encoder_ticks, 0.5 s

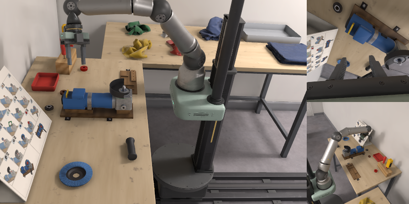R joints -37 38 -40 65 51 89 53, 604 257 234, -8 46 -89, -82 -54 -20, 52. Torso joints 453. Camera 419 1464 847, -11 -83 -55, -99 7 8
1628,2483,1589,2792,2628,3063,2655,52,453

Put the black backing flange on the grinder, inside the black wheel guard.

1772,2627,1649,2699,2851,3012,2807,52,451
